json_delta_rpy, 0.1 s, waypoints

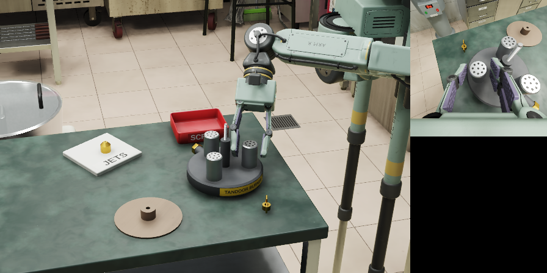R 528 339 74, 22 71 -67, 95 -30 0, 48. Base. Camera 784 1562 803, -11 -86 -49, -99 13 0

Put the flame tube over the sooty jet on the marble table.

{"arm": {"position": {"x": 0.0, "y": 0.1, "z": 0.2}, "grip": 0.07}, "base": {"forward": 0.3, "left": 0.3, "turn_left": 0.0}}
